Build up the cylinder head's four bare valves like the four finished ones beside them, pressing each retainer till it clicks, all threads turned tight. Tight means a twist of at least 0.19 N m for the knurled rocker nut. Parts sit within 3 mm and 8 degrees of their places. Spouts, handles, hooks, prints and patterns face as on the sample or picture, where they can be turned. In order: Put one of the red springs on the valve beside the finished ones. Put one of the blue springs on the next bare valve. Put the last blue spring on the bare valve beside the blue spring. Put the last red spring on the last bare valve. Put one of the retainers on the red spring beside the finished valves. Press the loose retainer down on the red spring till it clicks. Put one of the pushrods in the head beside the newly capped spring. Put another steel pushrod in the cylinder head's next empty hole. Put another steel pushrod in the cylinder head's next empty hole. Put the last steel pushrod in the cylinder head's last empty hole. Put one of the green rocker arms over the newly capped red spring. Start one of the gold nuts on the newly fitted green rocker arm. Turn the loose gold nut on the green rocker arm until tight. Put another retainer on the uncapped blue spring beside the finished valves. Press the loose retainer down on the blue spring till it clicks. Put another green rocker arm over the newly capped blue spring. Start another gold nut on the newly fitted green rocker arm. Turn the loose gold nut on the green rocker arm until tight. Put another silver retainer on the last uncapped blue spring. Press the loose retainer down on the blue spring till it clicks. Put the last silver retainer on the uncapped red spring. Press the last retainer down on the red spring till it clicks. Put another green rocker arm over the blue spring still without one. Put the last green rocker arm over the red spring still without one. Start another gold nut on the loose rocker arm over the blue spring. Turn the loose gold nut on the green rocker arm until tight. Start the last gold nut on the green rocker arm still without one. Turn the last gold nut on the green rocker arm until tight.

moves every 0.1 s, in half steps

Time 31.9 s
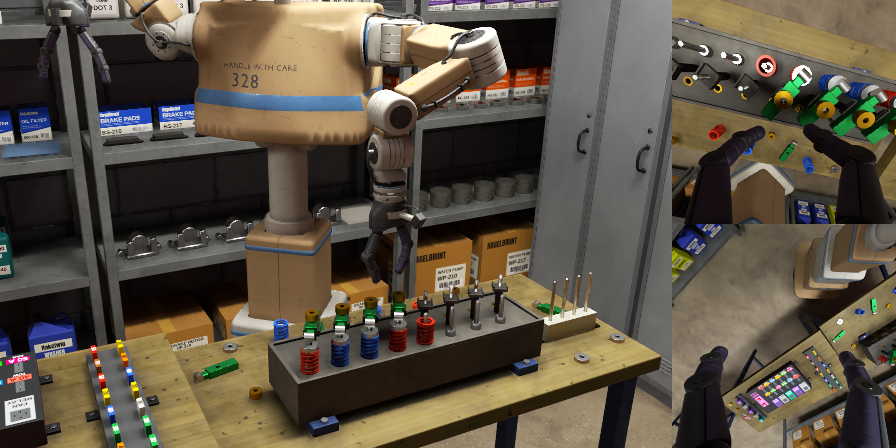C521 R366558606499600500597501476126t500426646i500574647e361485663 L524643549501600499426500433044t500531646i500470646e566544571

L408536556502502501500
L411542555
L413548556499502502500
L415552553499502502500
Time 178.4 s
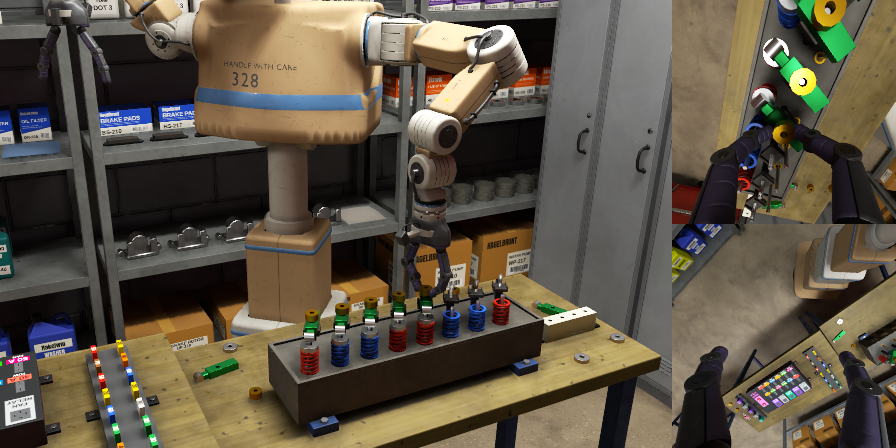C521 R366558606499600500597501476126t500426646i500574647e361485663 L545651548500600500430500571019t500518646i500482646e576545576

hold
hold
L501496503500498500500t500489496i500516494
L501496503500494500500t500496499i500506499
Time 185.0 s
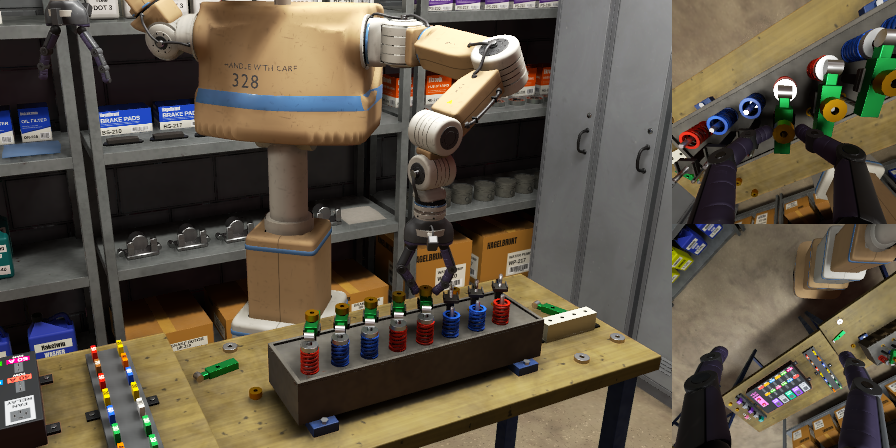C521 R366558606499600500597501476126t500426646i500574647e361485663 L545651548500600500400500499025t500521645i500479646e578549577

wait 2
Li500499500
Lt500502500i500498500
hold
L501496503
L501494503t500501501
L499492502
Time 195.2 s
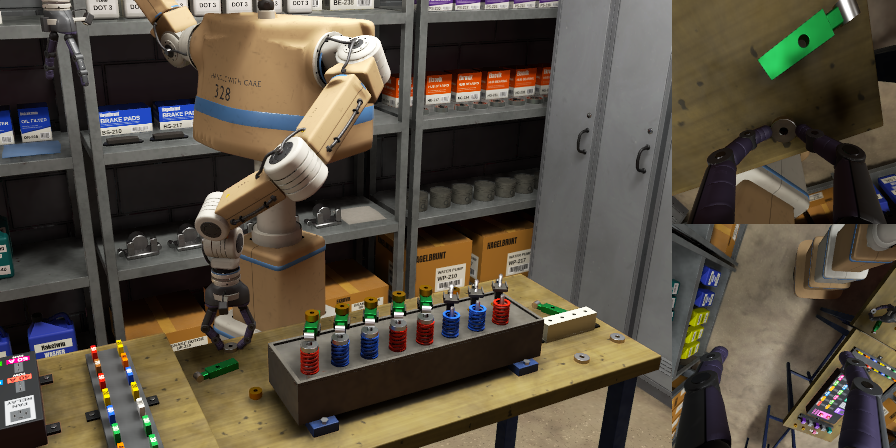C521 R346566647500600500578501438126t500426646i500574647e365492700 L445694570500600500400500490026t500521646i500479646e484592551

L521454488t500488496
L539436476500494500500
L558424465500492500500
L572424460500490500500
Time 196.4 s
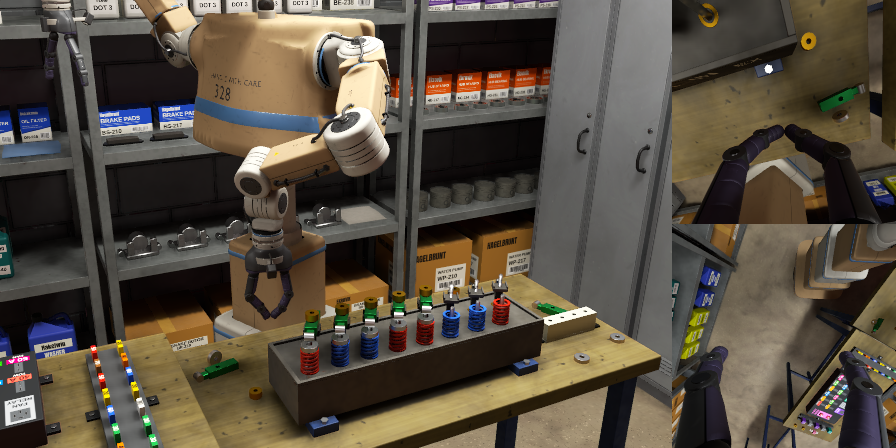C521 R346566647500600500578501438126t500426646i500574647e365492700 L468668556500600500402500478000t500508646i500493647e511575535

Lt500497499i500505498
Lt500492497i500512495
Lt500496498i500507497
L497500501500504500500
L484510501500516500500t500501499i500500499
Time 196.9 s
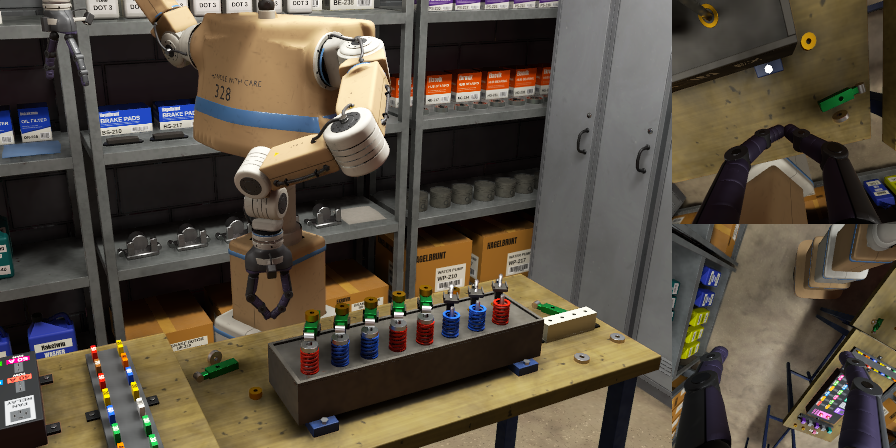C521 R346566647499600500578501438126t500426646i500574647e365492700 L468669556500600500402500480000t500507646i500494647e510575535

L469522503500530500500t500509500i500491500
L456526501500544500500t500512500i500487500
L448526501499552502500t500509500i500489500
L444524500499554502500
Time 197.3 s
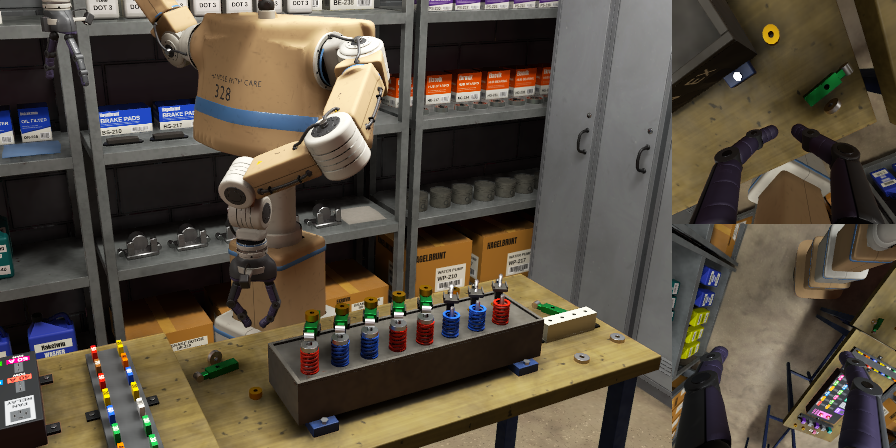C521 R346566647499600500578501438126t500426646i500574647e365492700 L459674556500600500400500509017t500518646i500484647e501578537

L444522500499556502500
L444522500499556502500
L446524501499554502500
L448524501499552502500
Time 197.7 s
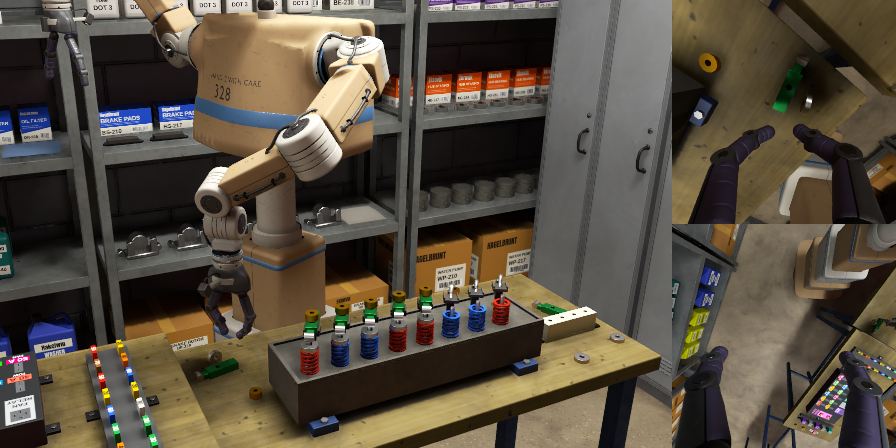C521 R346566647499600500578501438126t500426646i500574647e365492700 L447680556500600500412500547020t500519646i500482646e489579541

L454522500499546502500
L468518500499534502500
L483514500500520500500
L493506500500510500500
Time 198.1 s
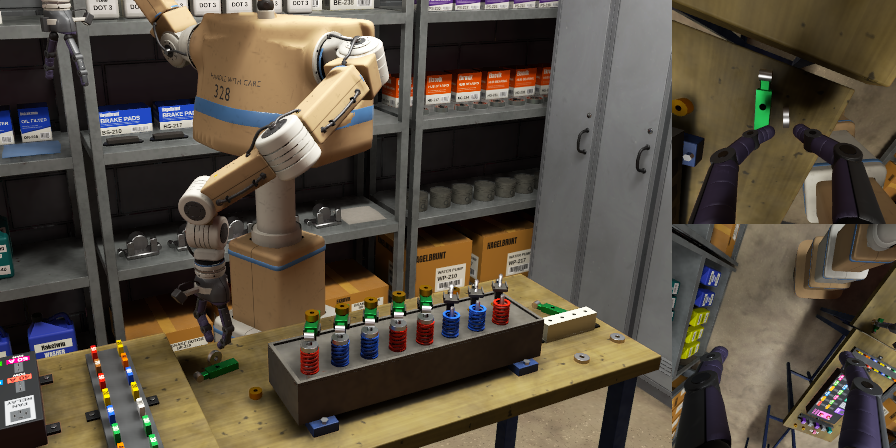C521 R346566647500600500578501438126t500426646i500574647e365492700 L439684556500600500427500568020t500519646i500482646e480581546

hold
hold
hold
hold
L503512502
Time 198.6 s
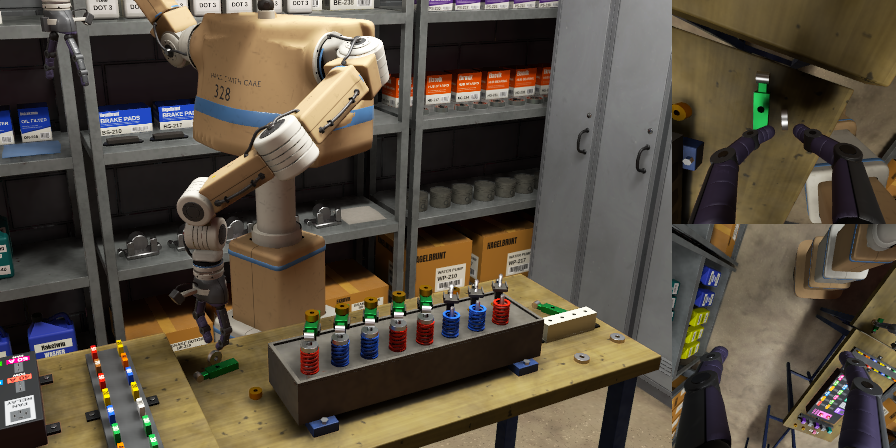C521 R346566647500600500578501438126t500426646i500574647e365492700 L439685556500600500428500569020t500519646i500482646e480581547

L503524502
L503528502
L502522501
L502512501
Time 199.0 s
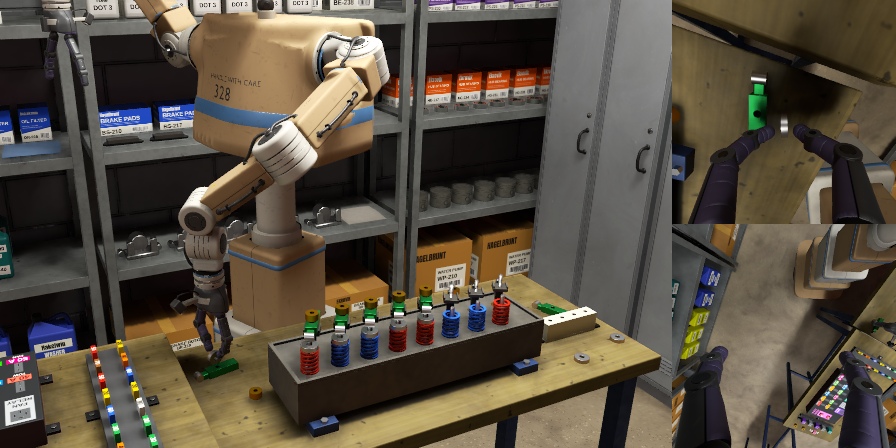C521 R346566647500600500578501438126t500426646i500574647e365492700 L439690556500600500428500569020t500519646i500482646e479584549

hold
hold
Lt500495500i500505500
hold
Lt500495500i500505500
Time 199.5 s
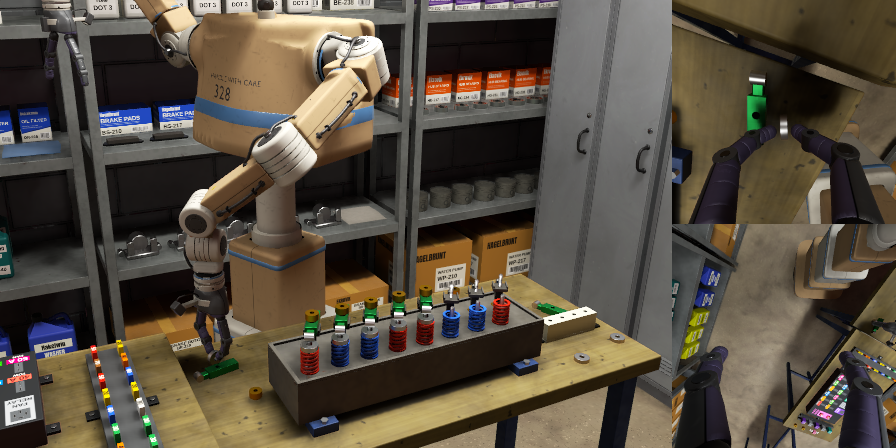C521 R346566647500600500578501438126t500426646i500574647e365492700 L439691556500600500428500569016t500516646i500484647e479585550

Lt500495500i500505500
Lt500495500i500505500
Lt500495500i500505500
Lt500498499i500503499
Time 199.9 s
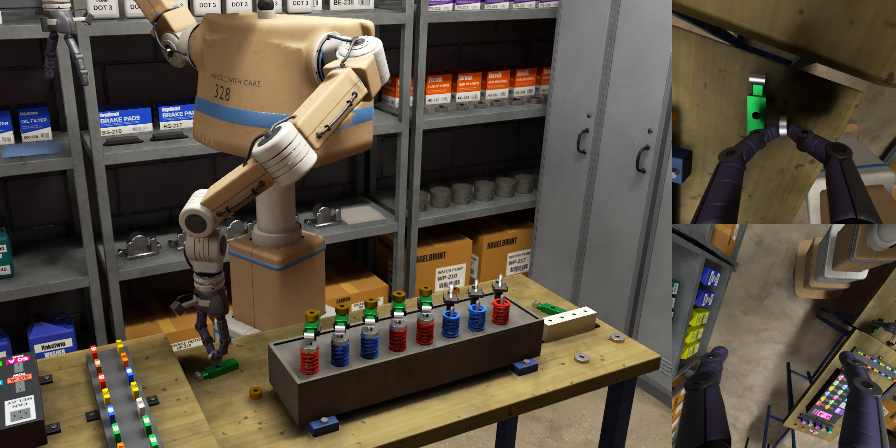C521 R346566647500600500578501438126t500426646i500574647e365492700 L439691556500600500428500569005t500511646i500489647e479585549

Lt500496497i500508496
Lt500493496i500513494
Lt500492496
L504496501501498503500t500491497
L512486504504492505500
L525474505507482507500t500492497
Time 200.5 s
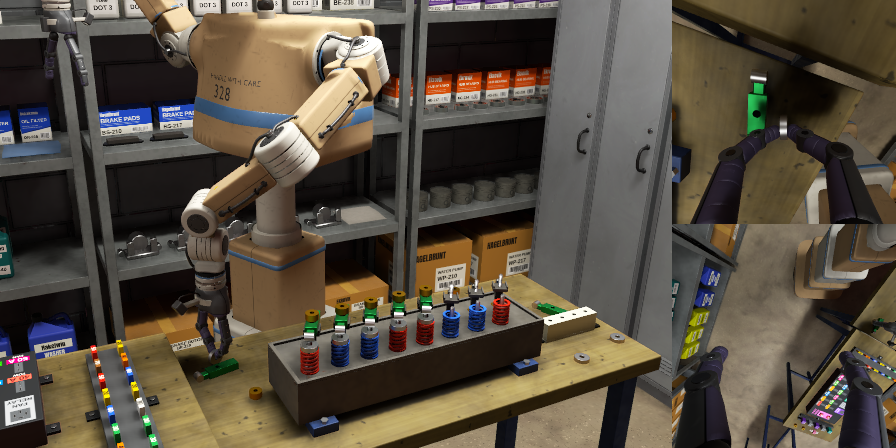C521 R345566647500600500578501438126t500426646i500574647e365492700 L440690556499600501426498568004t500510646i500489646e481584548

L542476510510468514500
L555484516512458518500
L561490518512452521500
L561492518511450522500
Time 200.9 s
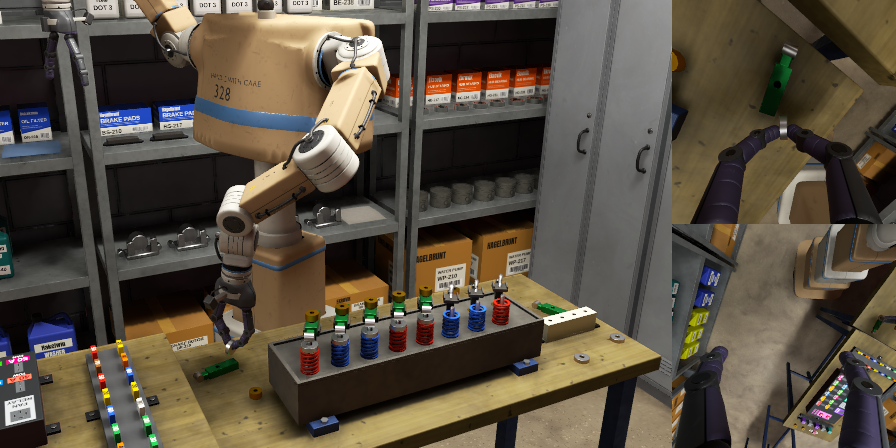C521 R346566647500600500578501438126t500426646i500574647e365492700 L449686559486599506411485544004t500510646i500489646e501584540

L562496519510448524500
L560500522506450526500
L560502522505450528500
L560504522503450527500
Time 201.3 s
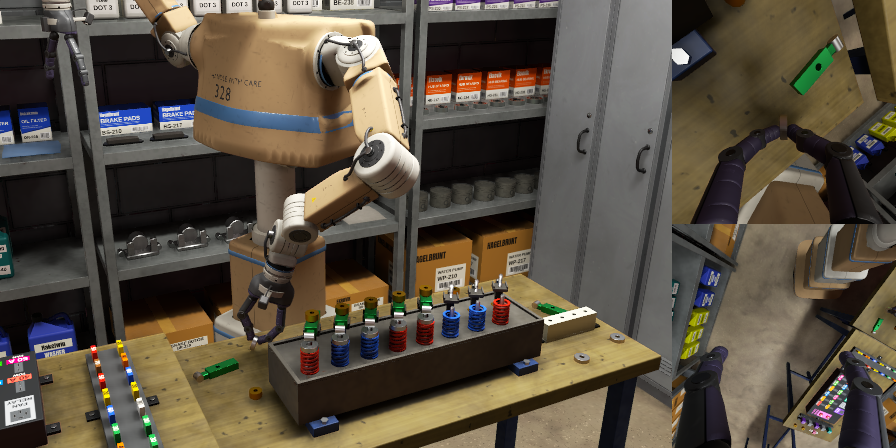C521 R346566647500600500578501438126t500426646i500574647e365492700 L461686563466594502406466507004t500510646i500489646e527587541

L554506517499456523500
L545512516496464519500
L533518513498474513500
L519520508499484509500
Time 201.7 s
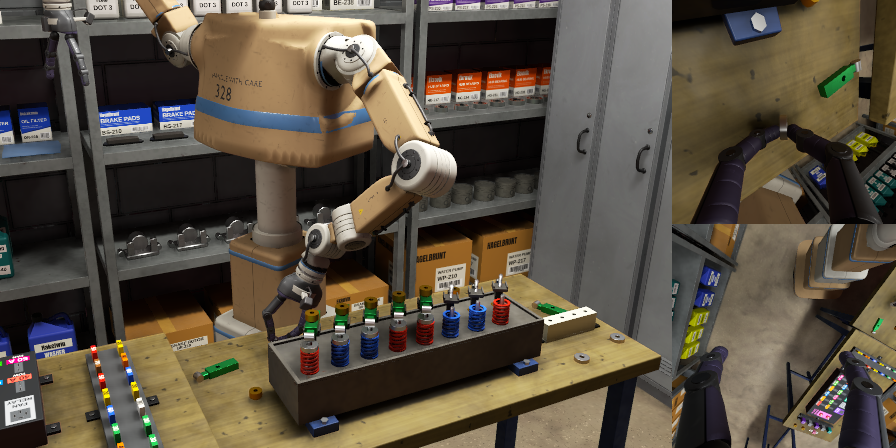C521 R346565647500600500578501438126t500426646i500574647e365492700 L471689566455589491413454482004t500510646i500489646e542591548

L508512503
hold
L501498503499500502500
hold
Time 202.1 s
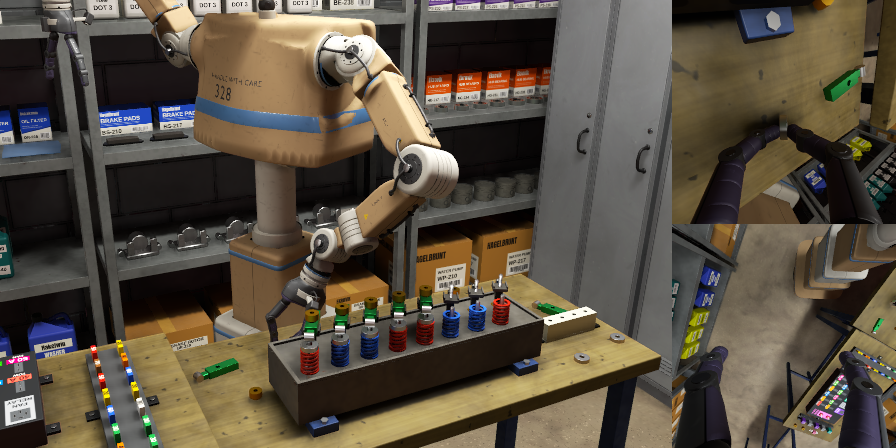C521 R346566647500600500578501438126t500426646i500574647e365492700 L472691566453588489415452479004t500510646i500489646e543593549

hold
hold
hold
L499498504
hold
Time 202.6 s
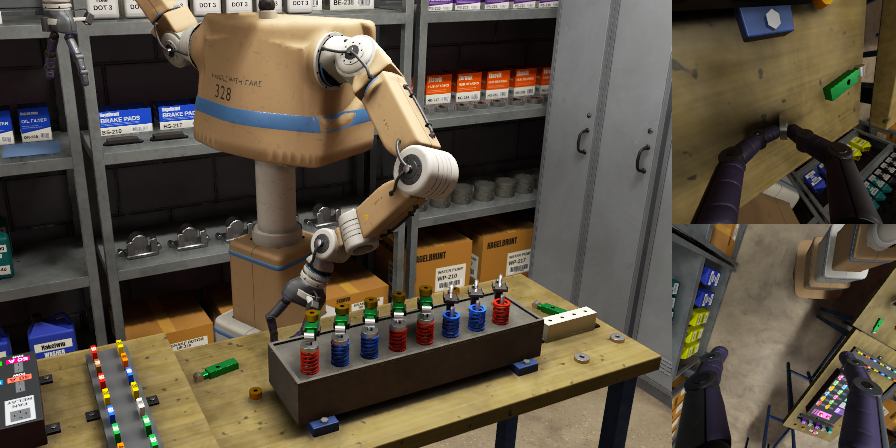C521 R346566647499600500578501438126t500426646i500574647e365492700 L471691566453587489415452480004t500510646i500489646e543593549

hold
L501498503
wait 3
L500502500
L500504500
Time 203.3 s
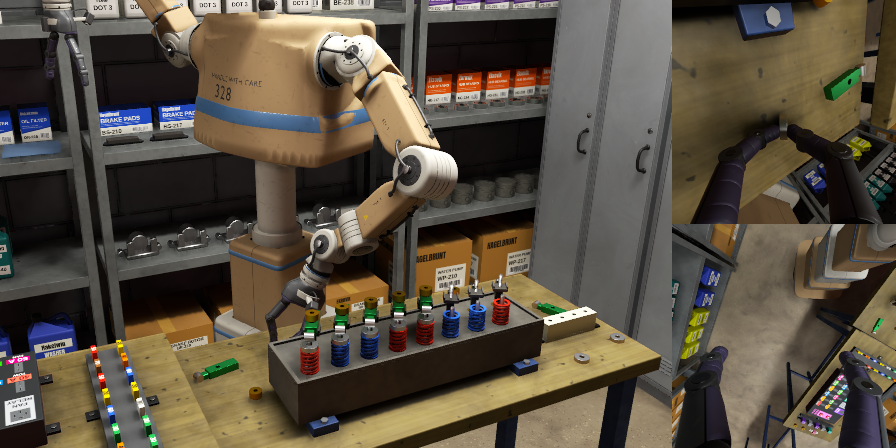C521 R346566647499600500578501438126t500426646i500574647e365492700 L471691566453587489415452480004t500510646i500489646e542593550

L501502503
L502502501
L502498501
hold
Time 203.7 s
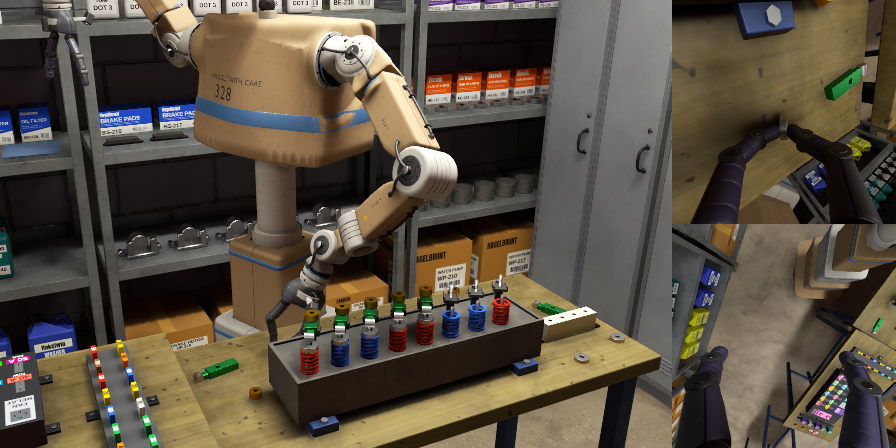C521 R346566647499600500578501438126t500426646i500574647e365492700 L471691566453587489415452480004t500510646i500489646e542593550

hold
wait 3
Lt500493497i500510496
L501496503499500497500t500497499i500504499
L501498503502500494500t500501500i500499500
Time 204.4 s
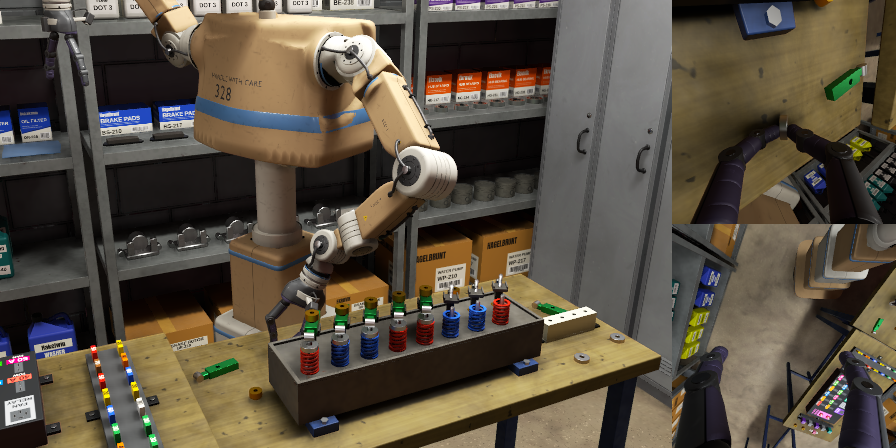C521 R346566647499600500578501438126t500426646i500574647e365492700 L471691566454588489415452480005t500510646i500489647e542593550

L502498501502500489500t500503500i500498500
L502500501503500485500t500505500i500496500
L499500502505500482500t500515500i500486500
L499500502506500477500t500517500i500483500
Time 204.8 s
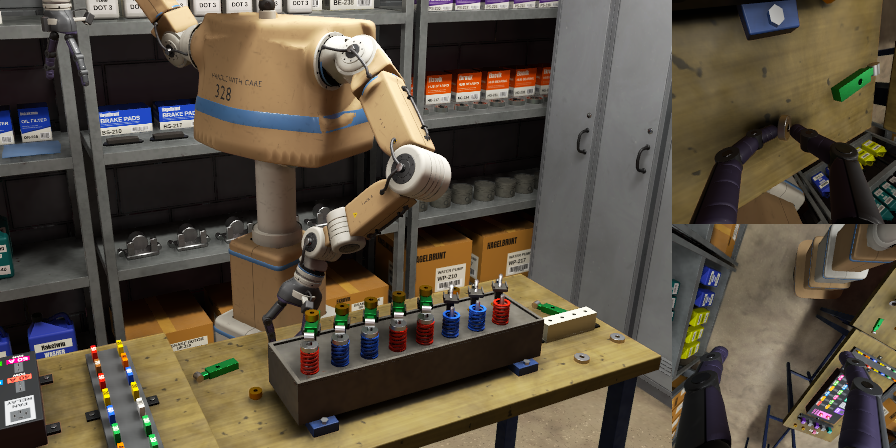C521 R346566647499600500578501438126t500426646i500574647e365492700 L471692566462592491410461478018t500518646i500483647e538593547

L502500501507500473500t500512500i500487500
L501500498507500473500
L501502498507500473500i500498500
L502502501507500473500
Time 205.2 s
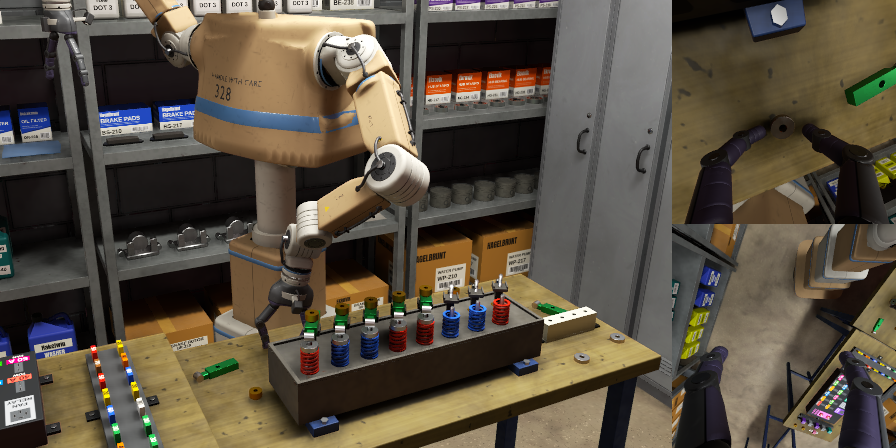C521 R346566647499600500578501438126t500426646i500574647e365492700 L472693566478597495405477477042t500529646i500471647e528593545

L502500501505500475500
L502500501505500479500
L502500501504500481500
L500500500503500485500
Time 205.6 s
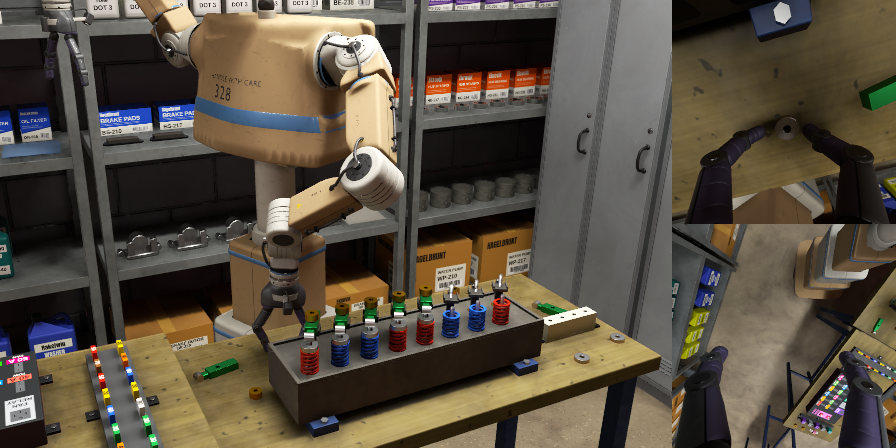C521 R346566647499600500578501438126t500426646i500574647e365492700 L473693566496600499403496477042t500530646i500471647e517594544

L500498500501500491500
L502498501501500496500
hold
hold
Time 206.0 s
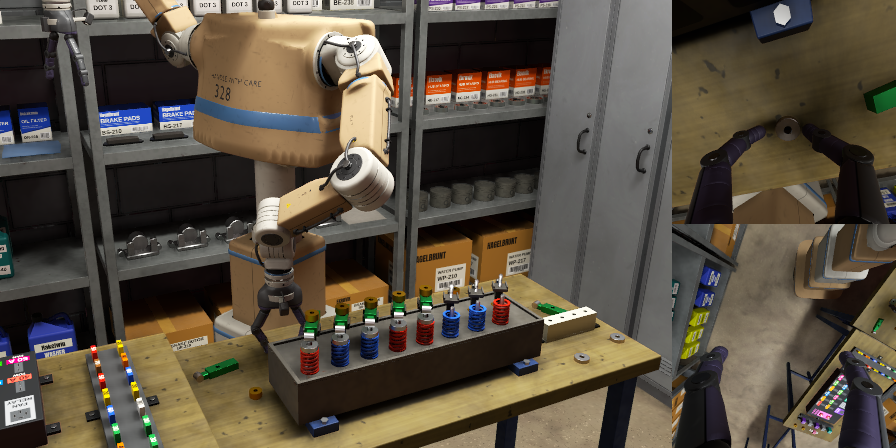C521 R346566647499600500578501438126t500426646i500574647e365492700 L473693566500600500403500477042t500530646i500471647e514595544

hold
hold
L496504502
L493508503
L495508504
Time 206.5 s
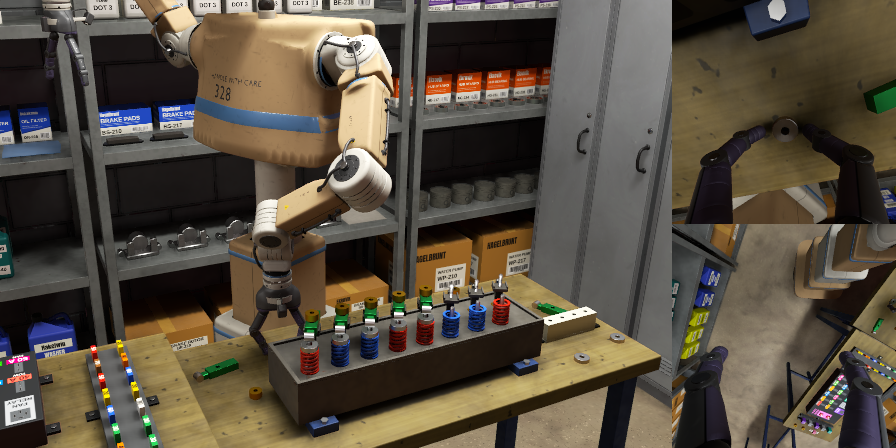C521 R346566647500600500578501438126t500426646i500574647e365492700 L471695566501600500403501477042t500530646i500471647e513595545

L499504502
L502502501
Li500501500
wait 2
Lt500495500i500505500
hold
Lt500495500
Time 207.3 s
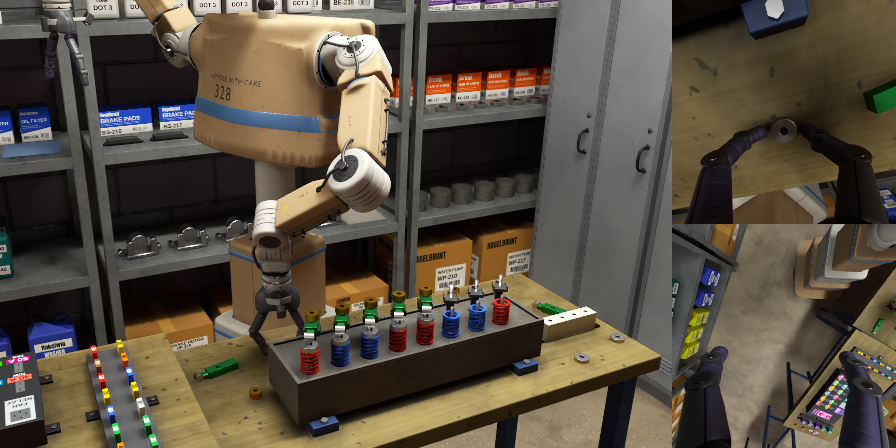C521 R346566647500600500578501438126t500426646i500574647e365492700 L471695566500600500403500477038t500527646i500472647e512596545

Lt500495500i500505500
Lt500495500i500505500
Lt500495500i500505500
Lt500495500i500505500
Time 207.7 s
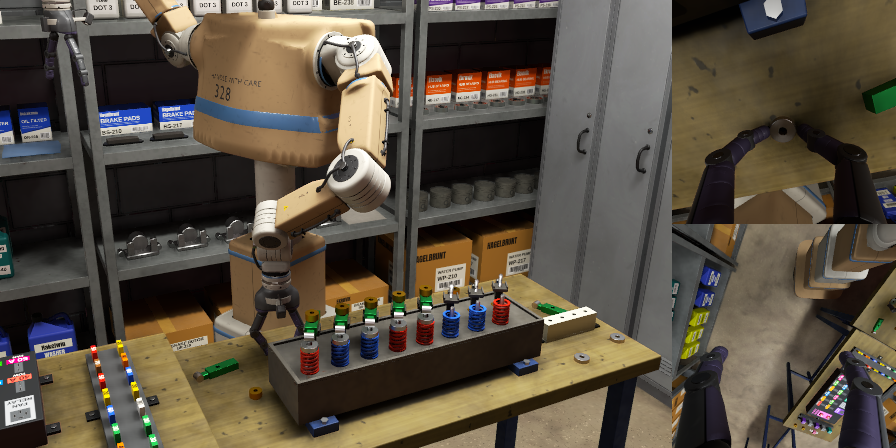C521 R346566647500600500578501438126t500426646i500574647e365492700 L471695566500600500403500477030t500523646i500477647e512596545

Lt500495500i500505500
Lt500494500i500501500
Lt500497499i500504499
Lt500494497i500509497
Li500510497
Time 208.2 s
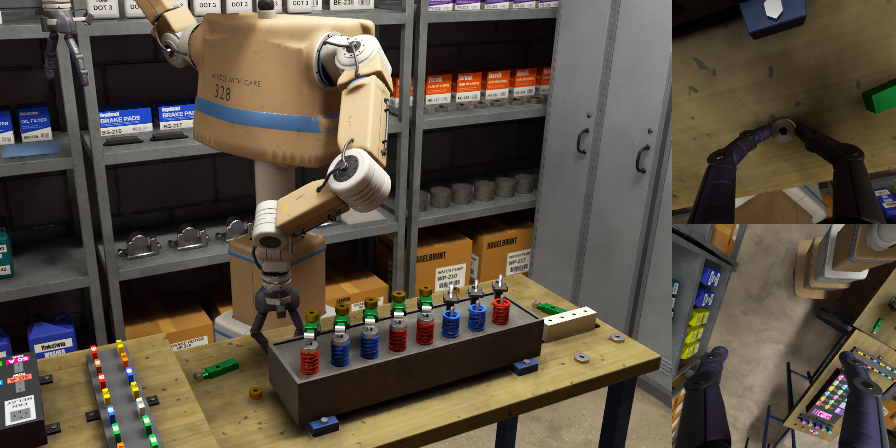C521 R346566647500600500578501438126t500426646i500574647e365492700 L471695566500600500403500477025t500520646i500479646e512596545

L504498501t500494498
L504490501
L502480501
L502470501
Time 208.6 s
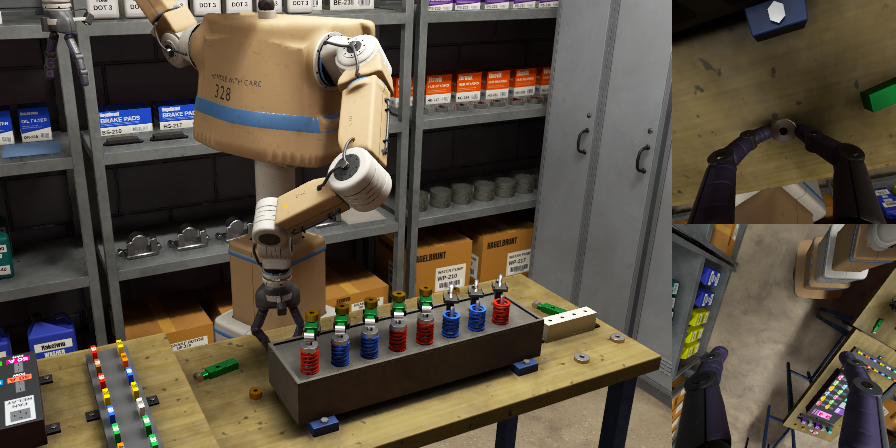C521 R346566647500600500578501438126t500426646i500574647e365492700 L471693566500600500403500477025t500520646i500479646e513595545

L502472501
hold
L502496501
hold
hold
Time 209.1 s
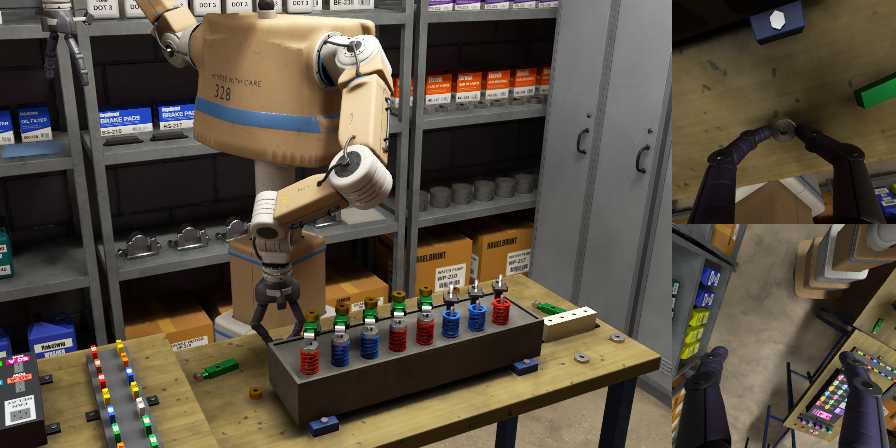C521 R346566647500600500578501438126t500426646i500574647e365492700 L471690566500600500403500477025t500520646i500479646e513594544

L516480499500498500500
L531460494500496500500
L551442489500494500500
L566434485500492500500
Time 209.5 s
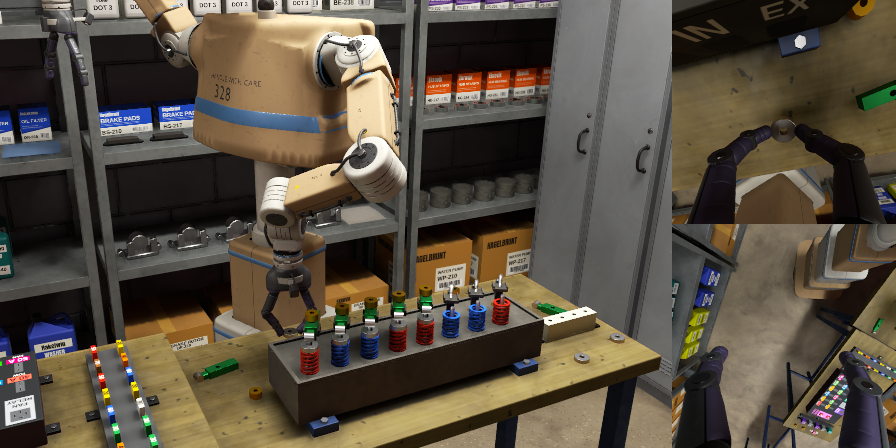C521 R346566647500600500578501438126t500426646i500574647e365492700 L479681565500600500404500473025t500520646i500479646e519589541

L576430482500492500500
L580430480500490500500
L581432481501490498500
L580434480501490498500
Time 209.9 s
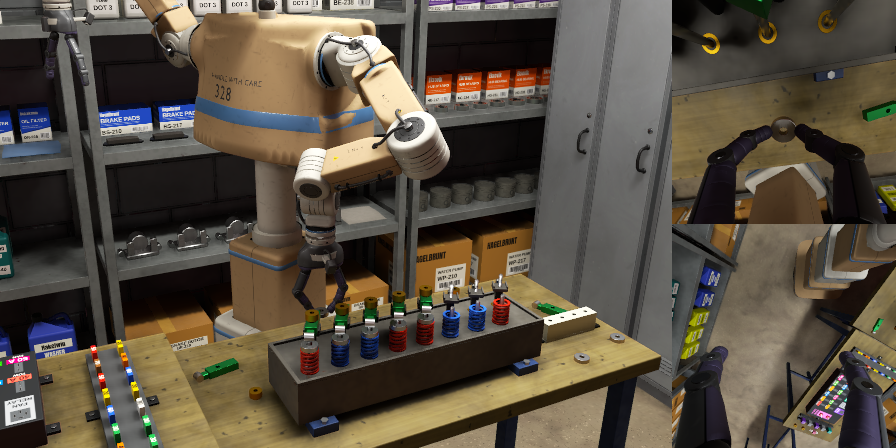C521 R346565647500600500578501438126t500426646i500574647e365492700 L496667560500600500406500467025t500520646i500479646e537578539

L581436481501490498500
L583438482500490500500
L586438481500490500500
L587440480500490500500
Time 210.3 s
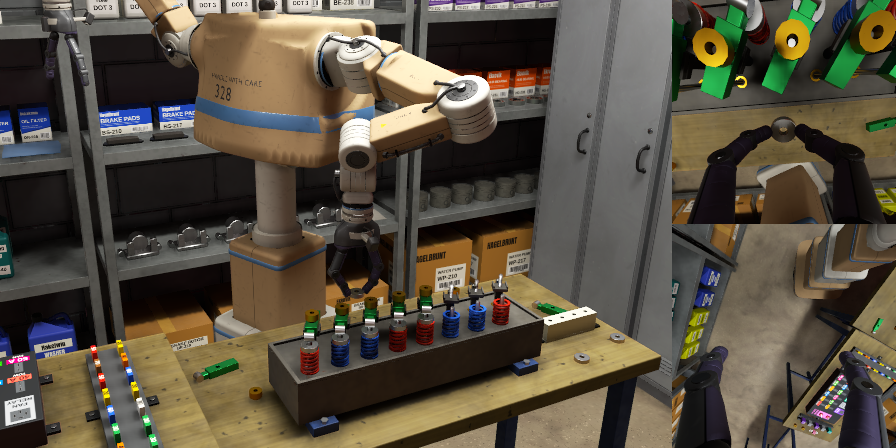C521 R346565647500600500578501438126t500426646i500574647e365492700 L513654556500600500408499460025t500520646i500479646e559563546

L587446480501490498500
L588446478501490498500
L590452479500488500500
L592458479500488500500e558458589
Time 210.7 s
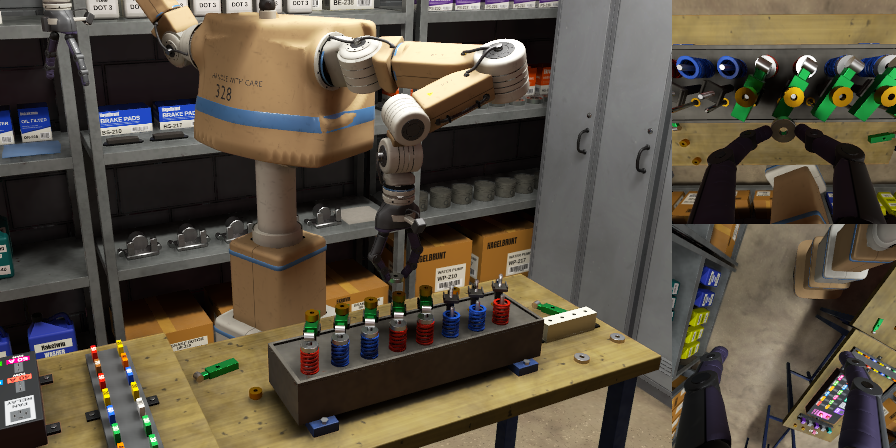C521 R346565647500600500578501438126t500426646i500574647e365492700 L533643550500600500412500452025t500520646i500479646e576549563

L591468478500488500500e542466577
L587478480500490500500e531474568
L579496484499492497500
L565512487499492497500
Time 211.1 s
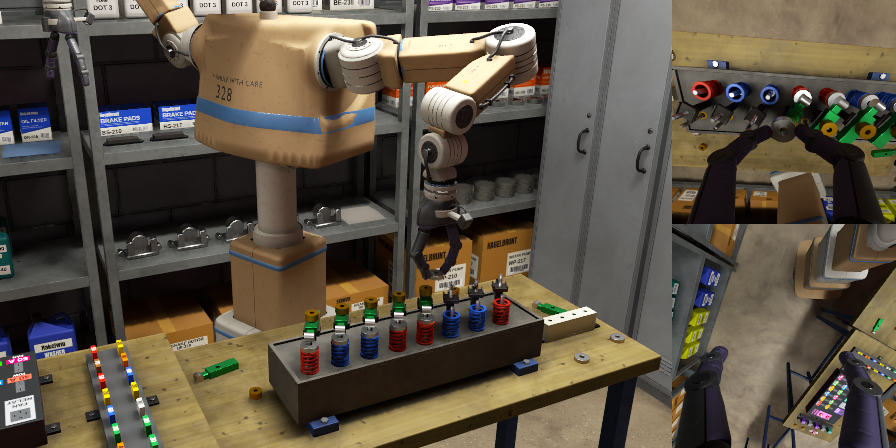C521 R346565647499600500578501438126t500426646i500574647e365493700 L550641546500600500416500446025t500520646i500479646e583543577

L551534489500492500500
L539552493500494500500
L524554497
L512544501
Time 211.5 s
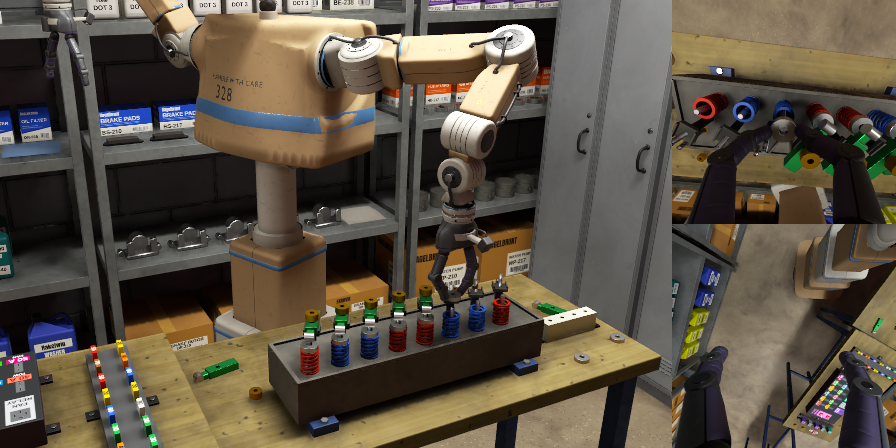C521 R346565646499600500578501438126t500426646i500574647e365493700 L557652544500600501418500443025t500520646i500479646e583545576

L503522502
hold
L498498503498500499500
hold
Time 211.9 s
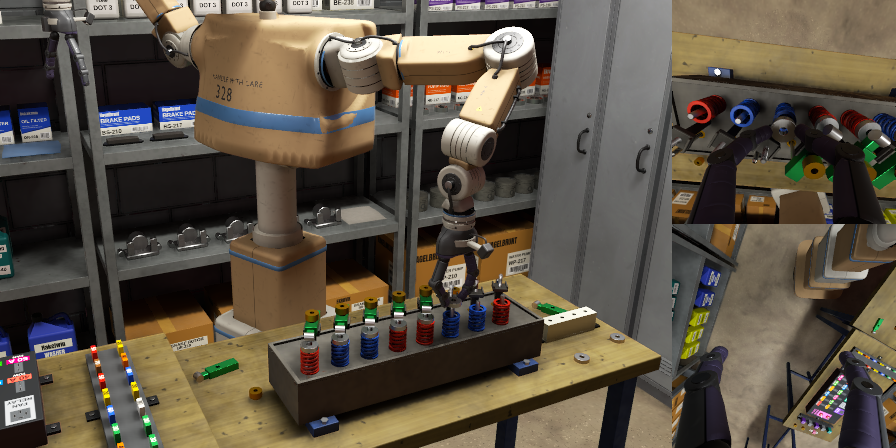C521 R346565647499600500578501438126t500426646i500574647e365493700 L558654544500600500418500443025t500520646i500479646e582546574

hold
hold
L501496503
hold
hold
L499496502
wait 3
L499500504
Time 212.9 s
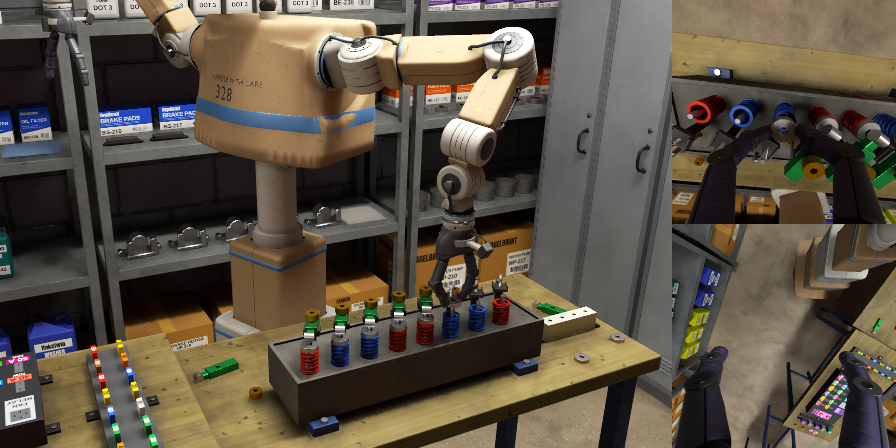C521 R346565647499600500578501438126t500426646i500574647e365492700 L558654544500600500418500443025t500520646i500479646e582546574

L499506504
L501512503
L501516503
L498516503
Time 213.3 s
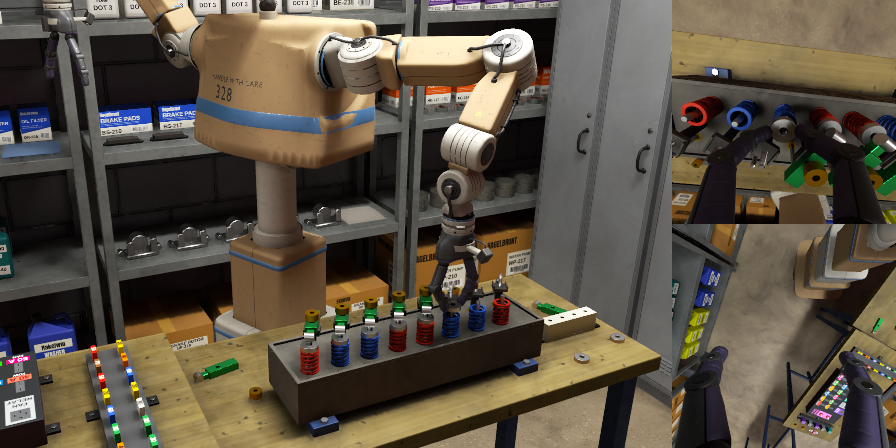C521 R346565647499600500578501438126t500426646i500574647e365492700 L557656544500600500418500443025t500520646i500479646e581547573

L499512504
L501504503
hold
hold
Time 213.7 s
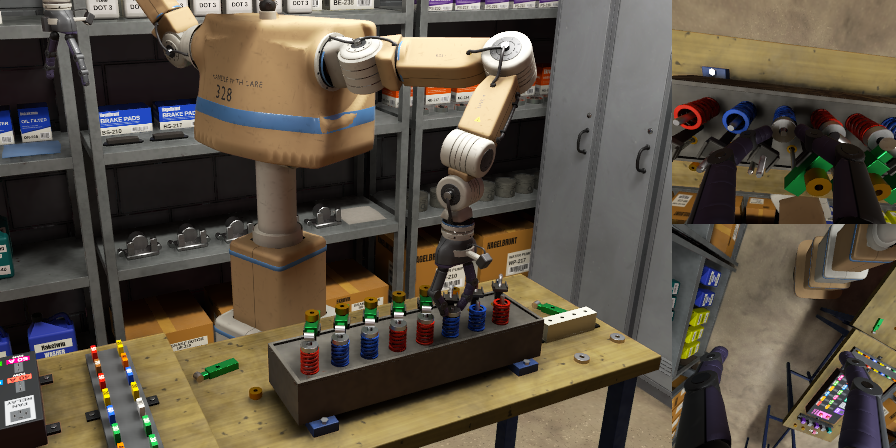C521 R346565647499600500578501438126t500426646i500574647e365493700 L557659544500600500418500443025t500520646i500479646e581547572

L501498503t500496499i500507498
Lt500499500i500502500
Lt500501500i500499500
L498498503t500503500i500497500
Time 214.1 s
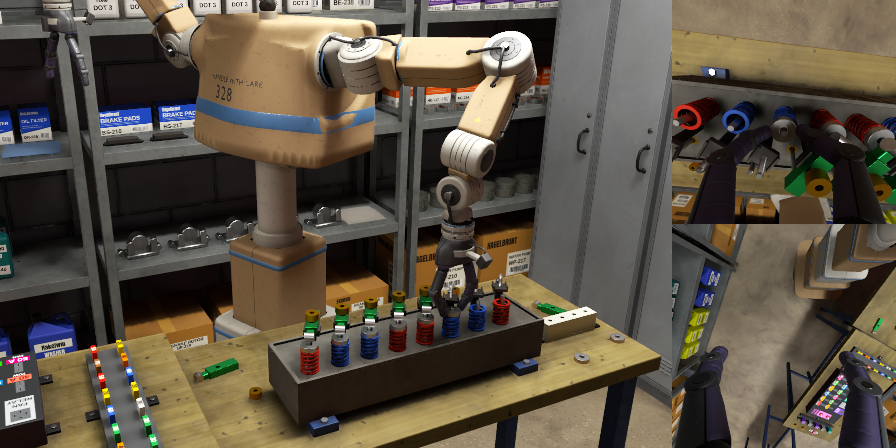C521 R346565647499600500578501438126t500426646i500574647e365492700 L558659544500600500418500443027t500522646i500478647e581547572

Lt500504500i500495500
hold
L501498503t500503500i500498500
hold
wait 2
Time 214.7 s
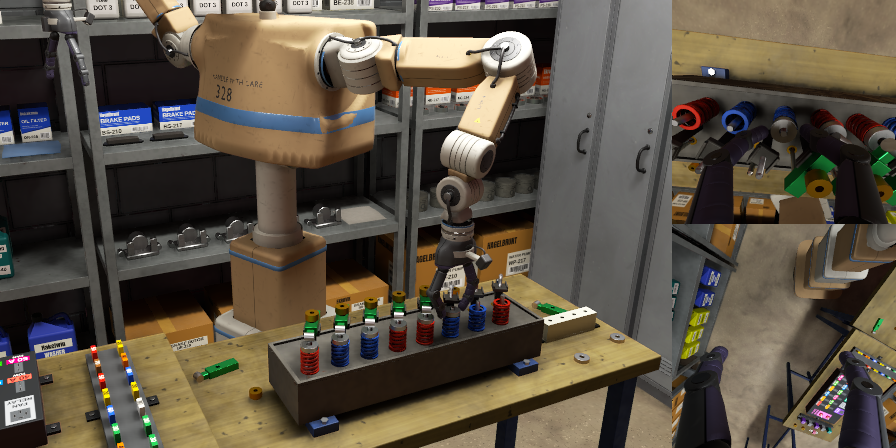C521 R346565647499600500578501438126t500426646i500574647e365492700 L557659544500600500418500443036t500527646i500474647e581547571

L501494503
L501490503
L501488503
L501484503
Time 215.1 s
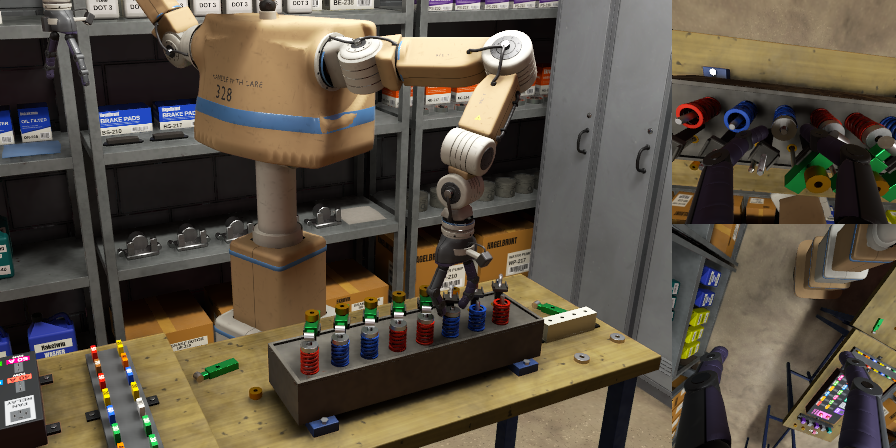C521 R346565647499600500578501438126t500426646i500574647e365492700 L558657544500600500418500443036t500527646i500474647e581547572

L501482503e509498516
L501488503
L501494503
hold
hold
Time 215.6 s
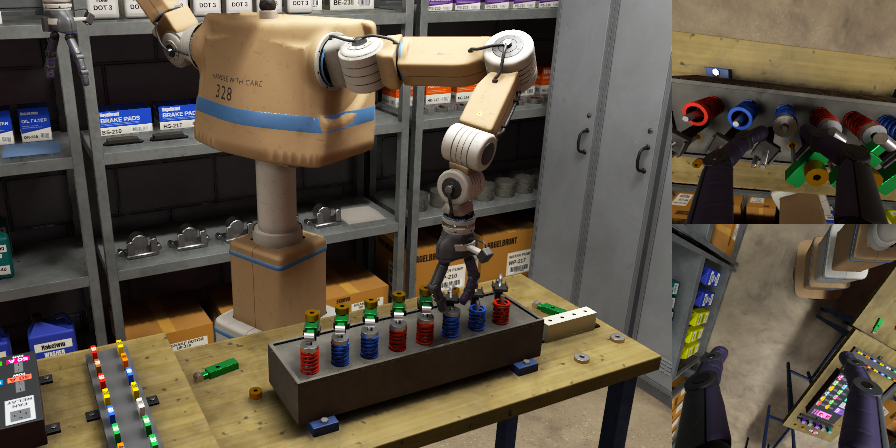C521 R346565647499600500578501438126t500426646i500574647e365492700 L558656544500600500418500443036t500527646i500474647e582547574

Lt500488500i500512500
hold
Lt500497499i500502499
Lt500495498i500508497
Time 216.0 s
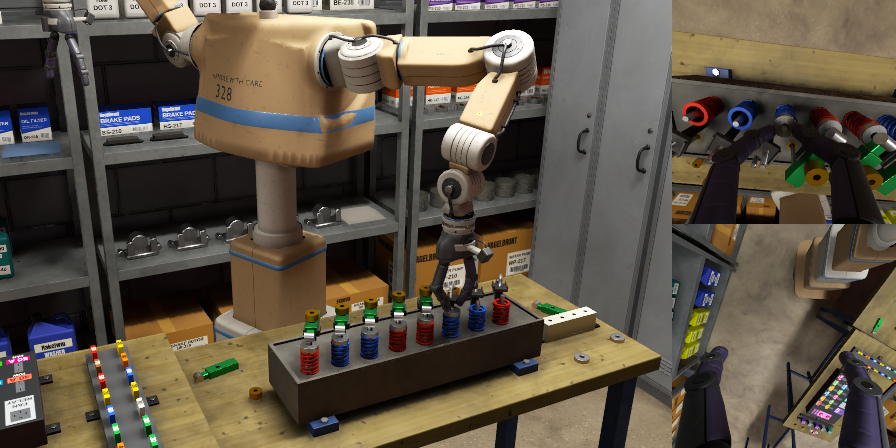C521 R346565647499600500578501438126t500426646i500574647e365492700 L558656544500600500418500443019t500518646i500482646e582547574

Lt500497500i500504500
Lt500496499i500505499
Lt500496499i500506499
Lt500501501i500498501
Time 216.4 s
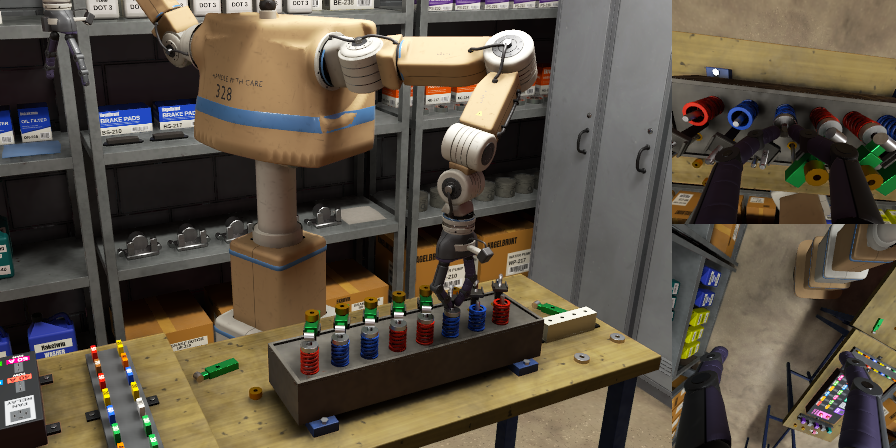C521 R346565647499600500578501438126t500426646i500574647e365492700 L558656544500600500418500443007t500512645i500489645e582547574

Lt500499500i500502500
Lt500502501i500497501
L499500502499500502500t500500501i500499501
L499506502
L501512503
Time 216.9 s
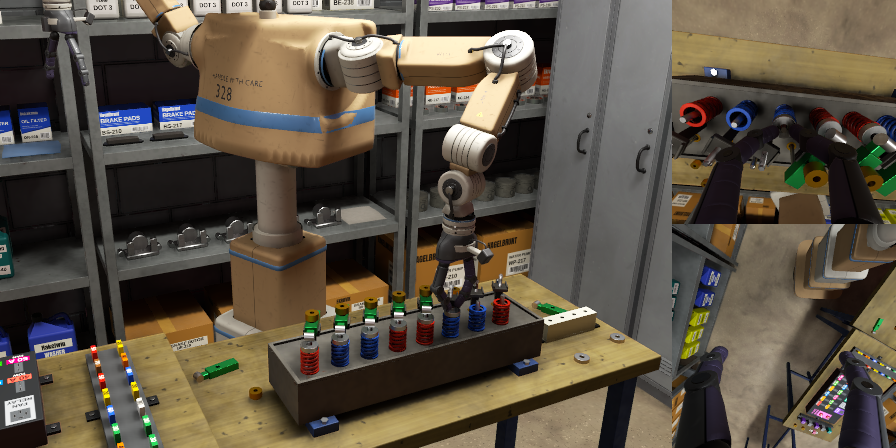C521 R346565647499600500578501438126t500426646i500574647e365492700 L558657544499600500418500443010t500514646i500487646e582547574

L501514503
L499518502
L499522502
L501522503i500499502
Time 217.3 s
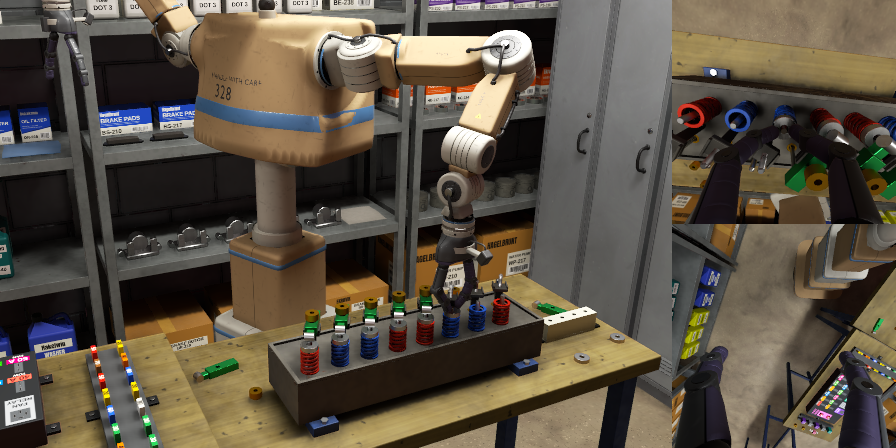C521 R346566647500600500578500438126t500426646i500574647e365492700 L558657544500600499418500443010t500513646i500487645e582547573

L501522503t500498499i500501501
Lt500494498i500506499
hold
Lt500495499
L501512503t500496499i500505500
L501496503t500503500i500499501
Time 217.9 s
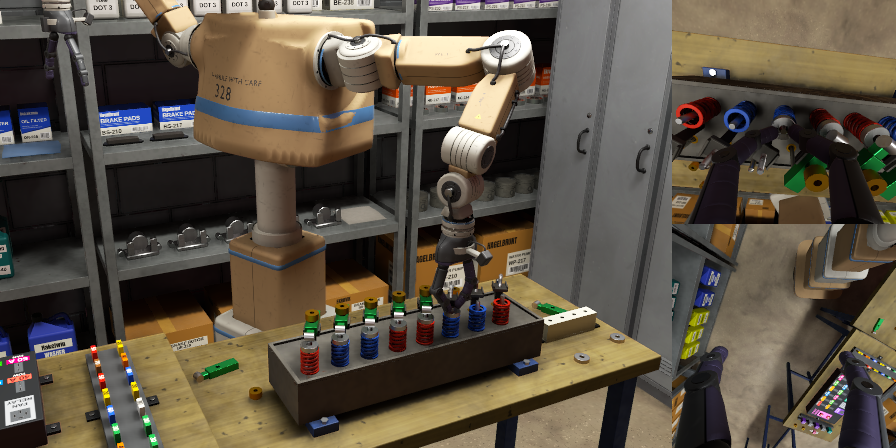C521 R346566647500600500578501438126t500426646i500574647e365492700 L557657544500600499418500443010t500513645i500486644e582547573

L498476503t500509501i500492502
L495454504500498500500t500512501i500489502
L479440505500490500500
L458436505500482500500t500504500
